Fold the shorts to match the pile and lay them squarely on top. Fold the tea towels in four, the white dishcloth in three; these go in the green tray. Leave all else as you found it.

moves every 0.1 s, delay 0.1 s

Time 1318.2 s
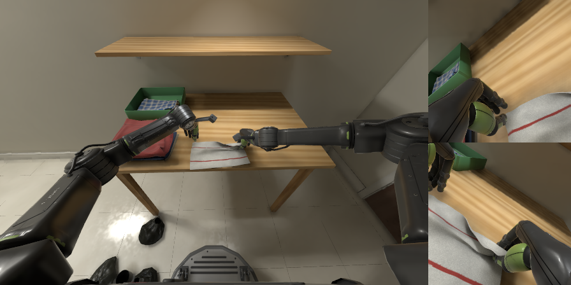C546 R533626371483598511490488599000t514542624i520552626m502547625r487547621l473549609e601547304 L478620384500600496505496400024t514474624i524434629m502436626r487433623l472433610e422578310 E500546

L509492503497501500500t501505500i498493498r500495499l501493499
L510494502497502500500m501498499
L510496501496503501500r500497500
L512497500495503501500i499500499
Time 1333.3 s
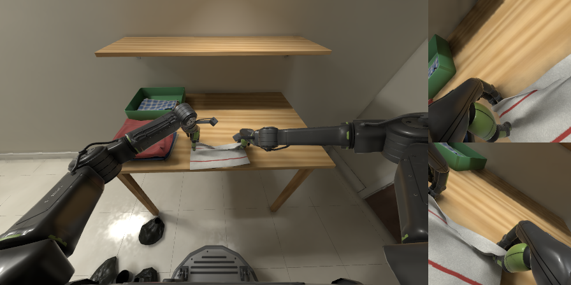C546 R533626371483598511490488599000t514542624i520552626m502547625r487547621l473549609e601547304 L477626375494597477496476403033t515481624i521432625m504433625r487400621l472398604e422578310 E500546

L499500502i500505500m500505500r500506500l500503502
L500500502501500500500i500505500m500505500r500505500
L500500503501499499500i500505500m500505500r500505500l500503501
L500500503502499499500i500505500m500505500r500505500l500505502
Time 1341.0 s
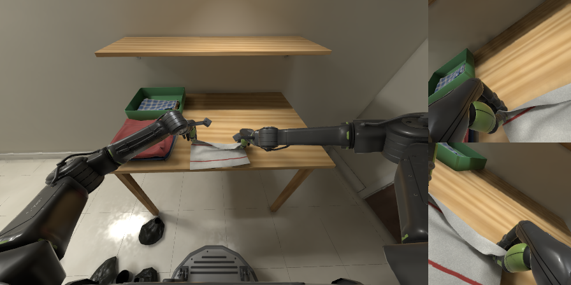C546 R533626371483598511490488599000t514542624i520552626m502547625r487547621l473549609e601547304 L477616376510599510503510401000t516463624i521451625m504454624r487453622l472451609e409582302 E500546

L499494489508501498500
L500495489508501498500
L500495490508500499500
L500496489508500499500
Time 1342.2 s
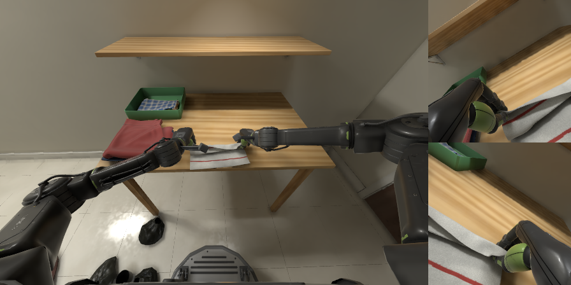C546 R533626371483598511490488599000t514542624i520552626m502547625r487547621l473549609e601547304 L477612365514590540503540409000t516463624i521451625m504454624r487453622l472451609e401589292 E500546

hold
hold
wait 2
L500501496502500500500
L500503493504500500500
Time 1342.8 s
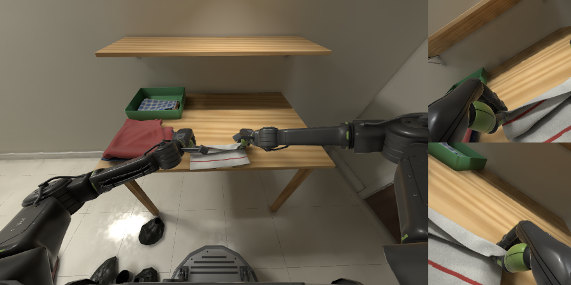C546 R533626371483598511490488599000t514542624i520552626m502547625r487547621l473549609e601547304 L477612365514590541503541409000t516463624i521451625m504454624r487453622l472451609e400590292 E500546

L500504491504500500500
L500505491504500500500e497503495
L500506491505500500500
L500506491505500500500
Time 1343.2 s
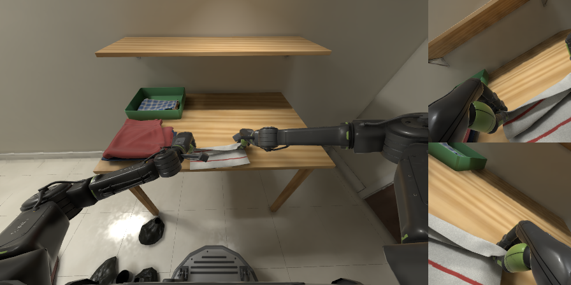C546 R533626371483598511490488599000t514542624i520552626m502547625r487547621l473549609e601547304 L477614362514588546503546411000t516463624i521451625m504454624r487453622l472451609e399591290 E500546

L500507491504500500500
L500507491505500500500
L500508490505500500500
L500508489505500500500
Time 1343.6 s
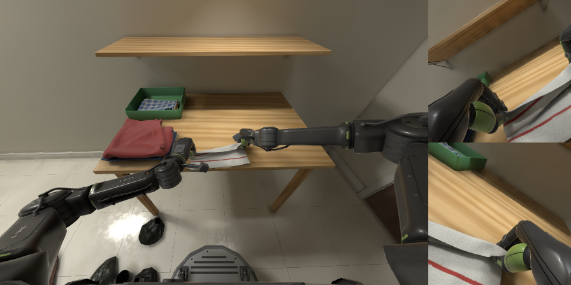C546 R533626371483598511490488599000t514542624i520552626m502547625r487547621l473549609e601547304 L477618358514584553503553415000t516463624i521451625m504454624r487453622l472451609e398596285 E500546

L500508490505500501500
L500508490504500500500
L500507490504500500500
L500506491504500500500
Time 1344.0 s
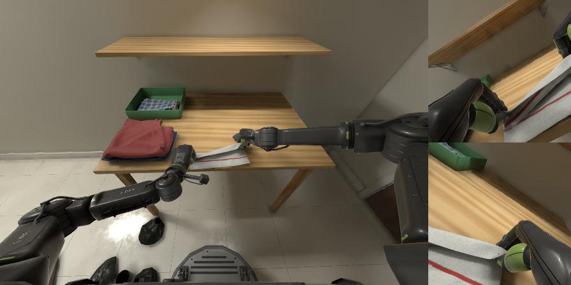C546 R533626371483598511490488599000t514542624i520552626m502547625r487547621l473549609e601547304 L477622354514580558502559419000t516463624i521451625m504454624r487453622l472451609e398599281 E500546

L500505491503500500500
L500504491503500500500
L501503491503500500500
L501502492503500500500
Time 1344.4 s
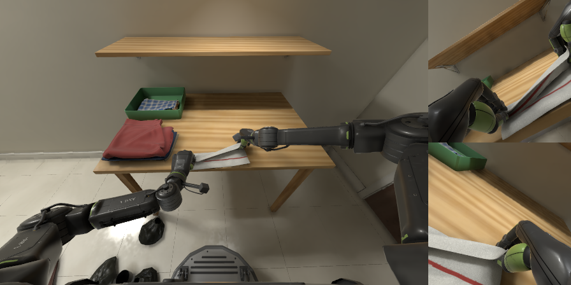C546 R533626371483598511490488599000t514542624i520552626m502547625r487547621l473549609e601547305 L477624350514577563502563422000t516463624i521451625m504454624r487453622l472451609e398601277 E500546

L500500495e499499499
L500500497
hold
hold
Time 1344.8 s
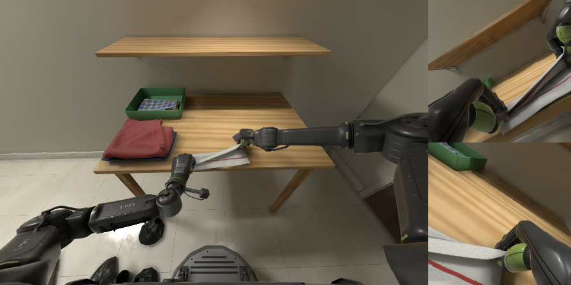C546 R533626372483598511490488599000t514542624i520552626m502547625r487547621l473549609e601547305 L478625349514576564502564424000t516463624i521451625m504454624r487453622l472451609e398602277 E500546

hold
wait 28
R500499498497499499500t504526488i499482492m502493496r500501500l499501500
R500498498494499498500t503510495i501496498m501504499r499510502l496511503
R500497498493499498500t501482501i501524502m501527503r498527503l497527503
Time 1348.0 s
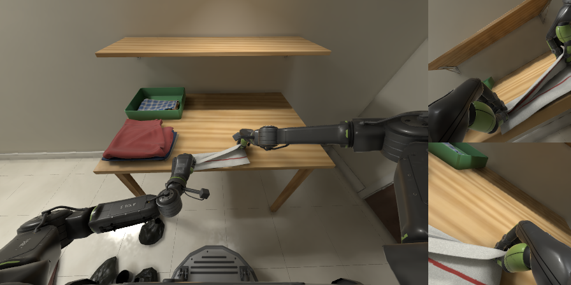C546 R533626371484599506489492599000t515542624i522552626m502548625r487549622l471552610e600545305 L478625349514576564502564424000t516463624i521451625m504454624r487453622l472451609e397602277 E500546

R500497497493499498500t500466501i500532500m501535501r498534501l499534501
R500498497493499497500t500461501i499534499m501531500r500529499l503527498
R500498497493499497500t500476500i499519498m502515498r502516498l503515497
R501497498493499497500i499507499m501509499r502508498l502508498e496498502
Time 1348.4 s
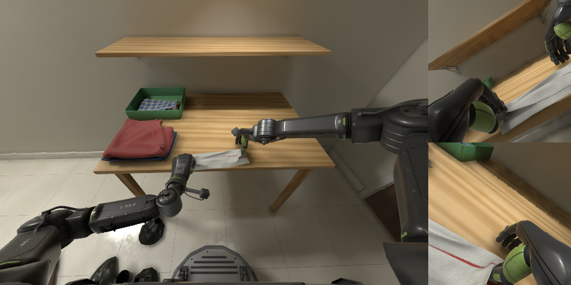C546 R533625370488599495488504599063t515507625i521587626m504583626r486585623l471587610e596540307 L478625349514576564502564424000t516463624i521451625m504454624r487453622l472451609e398602277 E500546

R500497498493499498500
R500497497493499498500
R500496497494499498500
R500497497
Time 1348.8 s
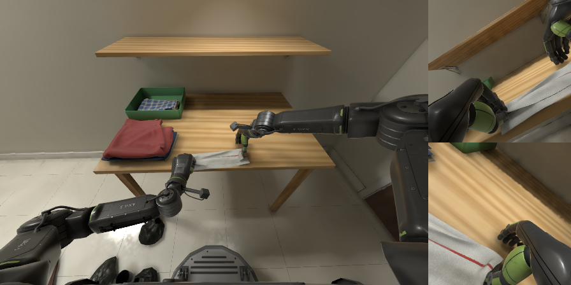C546 R534624368491598484486515598068t515505625i521588626m504588626r487588621l472591609e595540308 L478625349514576564502564424000t516463624i521451625m504454624r487453622l472451609e398602277 E500546

R500498496499500499500
R501498496
R500498496
R500499496
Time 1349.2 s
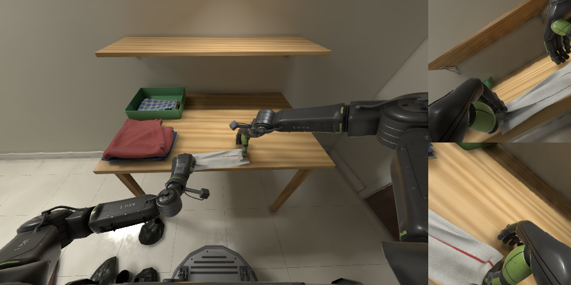C546 R534624367492598483487516598068t515505625i521588626m504588626r487588621l472591609e595539308 L478625349514576564502564424000t516463624i521451625m504454624r487453622l472451609e398602277 E500546

R501499496
R501498496
R501498496
R501499496
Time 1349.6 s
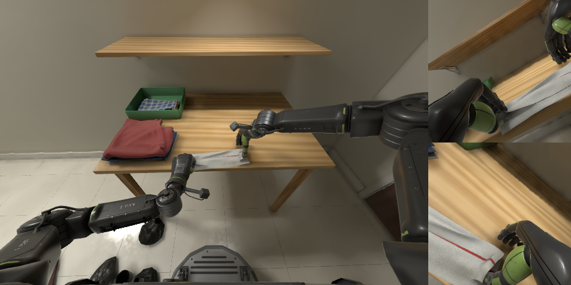C546 R534624366492598483487516598068t515505625i521588626m504588626r487588621l472591609e596539307 L478625349514576564502564424000t516463624i521451625m504454624r487453622l472451609e398601277 E500546

R500499496
R500498496
R501498496
R501499496
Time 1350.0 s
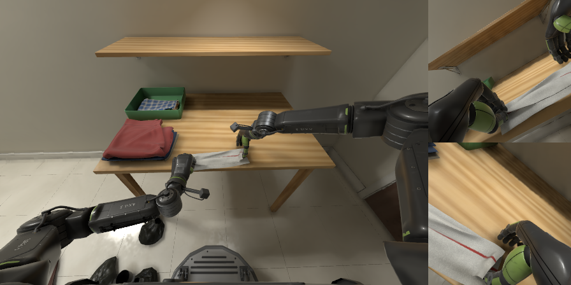C546 R534623364492598483487516598068t515505625i521588626m504588626r487588621l472591609e597538307 L478625349514576564502564424000t516463624i521451625m504454624r487453622l472451609e398601277 E500546

R500499496
hold
hold
hold
R501498497 L500499497499500500500
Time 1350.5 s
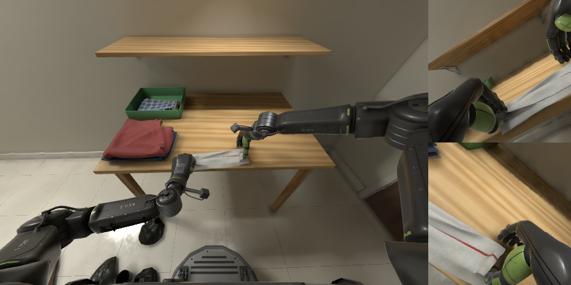C546 R534623364492598483487516598068t515505625i521588626m504588626r487588621l472591609e597538306 L478625349514576564502564424000t516463624i521451625m504454624r487453622l472451609e398602277 E500546

R501497494 L500499494
R502497493 L499499492499500500500
R502498494 L500499492498500500500
R502498494 L500499493
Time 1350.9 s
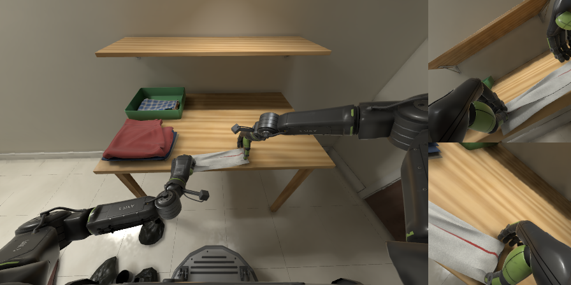C546 R535623361492598483487516598068t515505625i521588626m504588626r487588621l472591609e599538305 L478625346514577562502563422000t516463624i521451625m504454624r487453622l472451609e397602276 E500546

R501497494 L500500494499500500500
L500500495
hold
hold
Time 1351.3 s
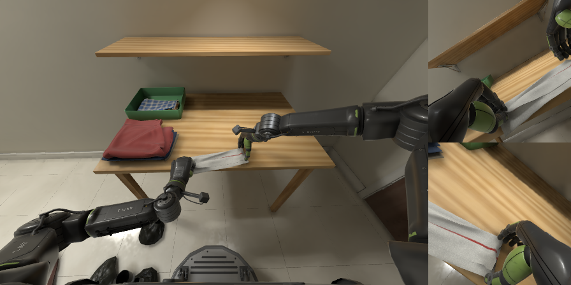C546 R535622360492598483487516598068t515505625i521588626m504588626r487588621l472591609e599537305 L478625344514578561502562421000t516463624i521451625m504454624r487453622l472451609e397602276 E500546

hold
Lm501507497
Lt502477490i498514494m500504498r500498500l500498500
Lt500489496i499502498m500495499r500493500l500493500
Lt499501500i499490501m499488501r500488500l500488500
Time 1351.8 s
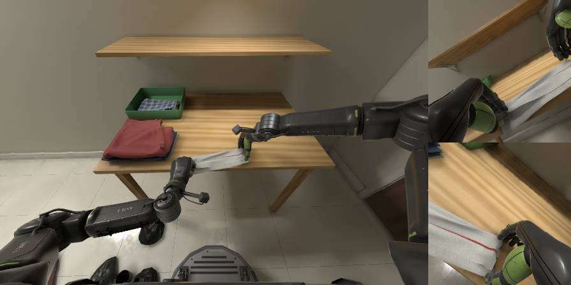C546 R535622360492598483487516598068t515505625i521588626m504588626r487588621l472591609e599537305 L478625344514578561502562421000t516461624i524451625m504453625r487451622l472449609e397602276 E500546

Lt499506501i498489501m500488501r501491500l500491500
Lt500509502i498490500m500488501r500492500l500494500
Lt500506501i499495499m500494500l501496500
Lt500502500i499499499m500498500
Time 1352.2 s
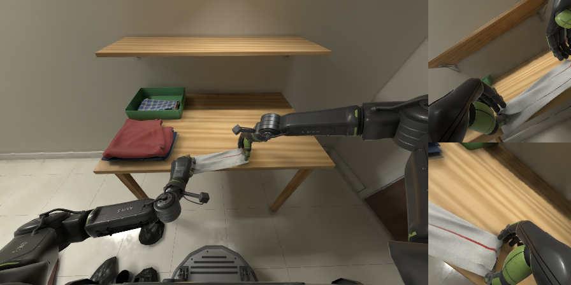C546 R535622360492598483487516598068t515505625i521588626m504588626r487588621l472591609e599537305 L478625344514578561502562421014t515467625i521439626m504439625r487439622l472439609e397602276 E500546

hold
hold
hold
R501499498 L500498499498500500500
R501498496 L500497498496500500500
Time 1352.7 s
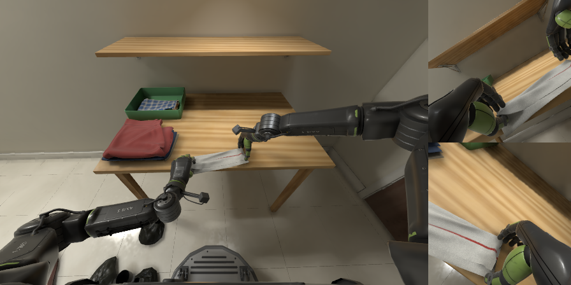C546 R535622360492598483487516598068t515505625i521588626m504588626r487588621l472591609e600537304 L478625344514579560502561421013t515467624i521439625m504439625r487439622l473437609e397602276 E500546

R501498496 L500497496497500500500
R500498496 L500498495498500500500
L500499494498500500500
R499499498 L500499494
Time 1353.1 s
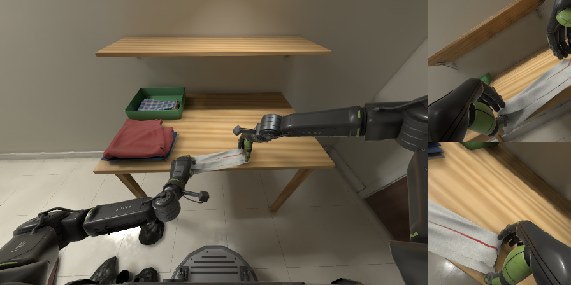C546 R535622359492598483487516598068t515505625i521588626m504588626r487588621l472591609e600537304 L478624342514581557502557418013t515467624i521439625m504439625r487439622l473437609e397601276 E500546

R499499497 L500499493499500500500
R498499497 L500499493498500500500
R499498497 L499499493498500500500
R498499497 L499499493498500500500
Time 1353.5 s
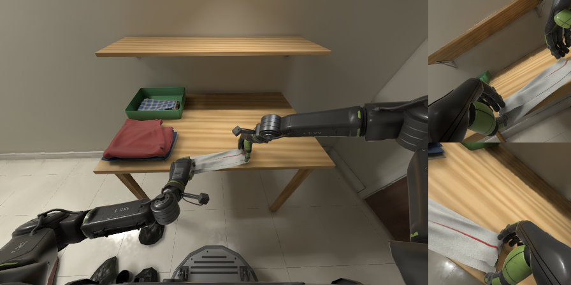C546 R535622358492598483487516598068t515505625i521588626m504588626r487588621l472591609e600537304 L478624339514582555502555417013t515467624i521439625m504439625r487439622l473437609e396602275 E500546

R498499497 L499499494
R498499497 L499499494499500500500
R498499498 L499499494499500500500e498497502
R498499498 L500498495499500500500e499497502
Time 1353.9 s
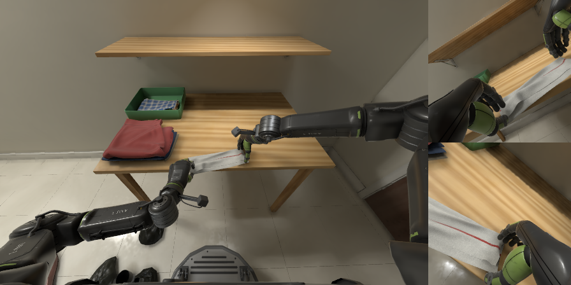C546 R534622357492598483487516598068t515505625i521588626m504588626r487588621l472591609e600537304 L477624337514583553502554416013t515467624i521439625m504439625r487439622l473437609e395601275 E500546

L500498497
hold
hold
R497498498500499499500 L500499494503500500500t500502500i500498500m500498500r500498500l500497500
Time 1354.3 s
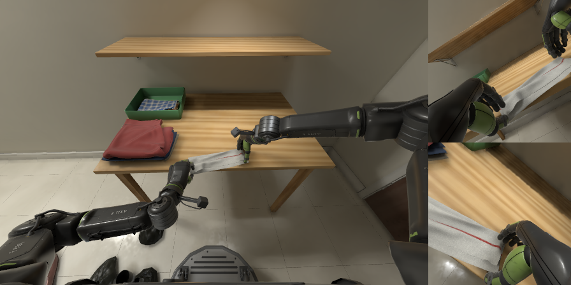C546 R534622357492598483487516598068t515505625i521588626m504588626r487588621l472591609e600537304 L477624336514584553502553415013t515467624i521439625m504439625r487439622l473437609e395601275 E500546

R494497497500497498500 L500498488506500500500t500514500i500486500m500486500r500487500l500486500
R492497496501496497500 L500499486507500500500t500519500i500481500m500484500r500481500l499484500
R492498496501496497500 L501499486508500500500m500486500l500487500
R494499497501497497500 L503500486509500501500m500491500l500492500
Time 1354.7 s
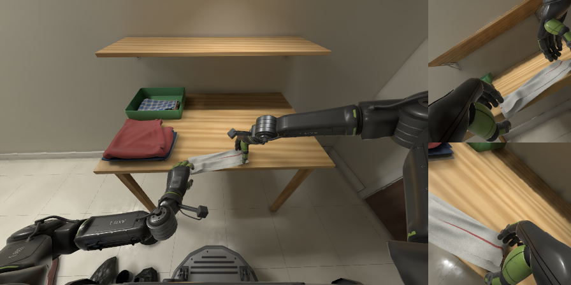C546 R531621356497599484482516597068t515505625i521588626m504588626r487588621l472591609e597536306 L477624331514578561502562421046t515484624i521422625m504424625r487422622l472421609e395603270 E500546

R496499498501497497500 L504500487510500501500
R497500498500497497500 L504502488511499500500m500498500
R498501498500498498500 L505505489512499500500e506509493
R499502498501498499500 L506507491512500500500
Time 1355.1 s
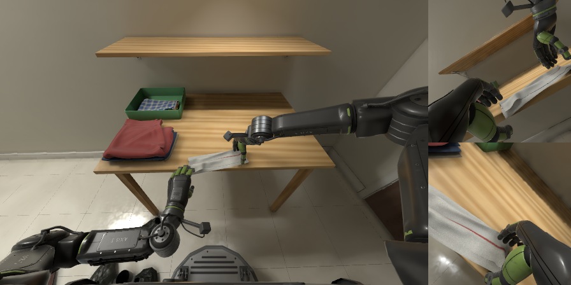C546 R529622355501599484479516596068t515505625i521588626m504588626r487588621l472591609e595536307 L479625326513566574502574433052t515487624i521420625m504420626r487419622l472417610e397608266 E500546

R500504498501498499500 L508507493512500500500
R500504498500499499500 L508508494511500501500
R500504498500499499500 L507507495509500501500
R500502499 L504504497505500500500
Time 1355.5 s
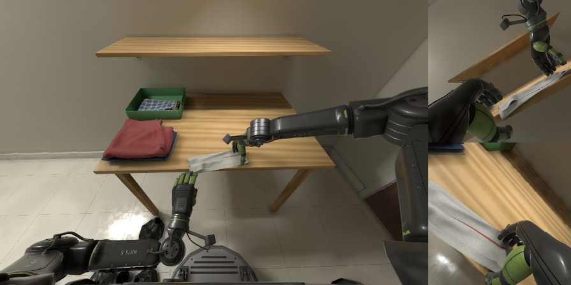C546 R529624355503599485477516596068t515505625i521588626m504588626r487588621l472591609e594537308 L483628324512554584501584446052t515487624i521420625m504420626r487419622l472417610e401612264 E500546

hold
L500499499
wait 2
R500499499
R500500499
R500501499
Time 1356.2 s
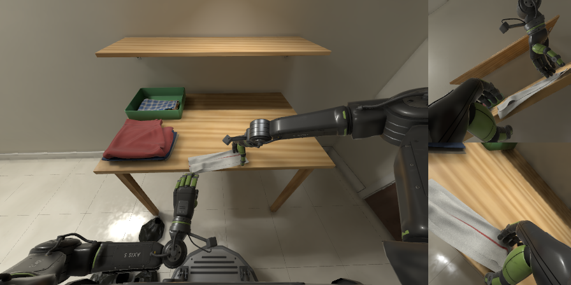C546 R529624355503599485477516596068t515505625i521588626m504588626r487588621l472591609e594537308 L483628324512552584502585447052t515487624i521420625m504420626r487419622l472417610e401612264 E500546

R500501499
R500501499
hold
R500500499
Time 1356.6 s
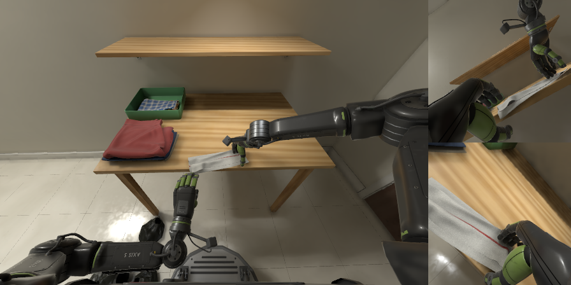C546 R529625355503599485477516596068t515505625i521588626m504588626r487588621l472591609e594537308 L483628324512552584502585447052t515487624i521420625m504420626r487419622l472417610e401612264 E500546

R500500498
R500500498
hold
hold
hold
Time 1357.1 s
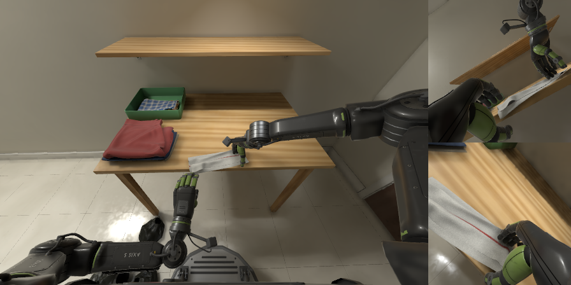C546 R529626354503599485477516596068t515505625i521588626m504588626r487588621l472591609e594538308 L483628324512552584502585447052t515487624i521420625m504420626r487419622l472417610e401612264 E500546

R500500498500501500500
R500500496
R500500494500502499500
R501500494
R500500494500502500500
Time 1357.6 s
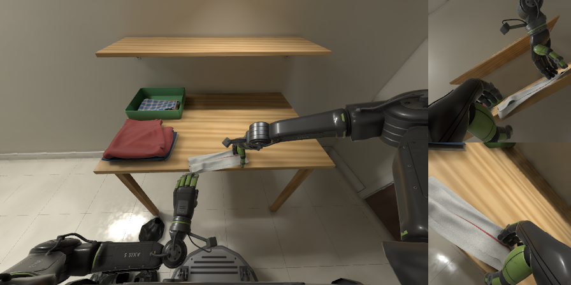C546 R529626353504599485479516596068t515505625i521588626m504588626r487588621l472591609e594538308 L483628324512552584502585447052t515487624i521420625m504420626r487419622l472417610e401612264 E500546

R500500495500503500500
R500500494500502500500
R500501493500502500500
R501501493500503500500
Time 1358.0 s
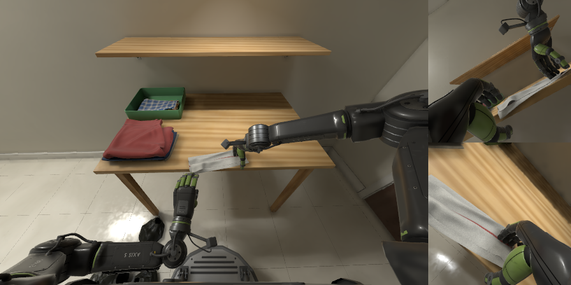C546 R530626351503599485482516597068t515505625i521588626m504588626r487588621l472591609e595538308 L483628324512552584502585447052t515487624i521420625m504420626r487419622l472417610e402612264 E500546

R500501493500503500500
R500501493500503500500
R500500492
R501500492499502500500m500499500
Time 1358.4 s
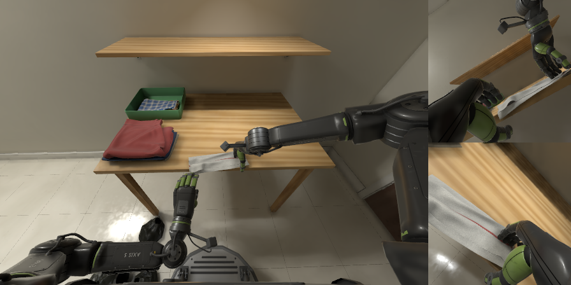C546 R529627348502599485487515598068t515505625i521588626m504589625r487588621l472591609e595538308 L483628324512552584502585447052t515487624i521420625m504420626r487419622l472417610e402612264 E500546

R501501493499503500500
R500501494500503500500i500499499
R500500493499503500500
R500500493499503500500
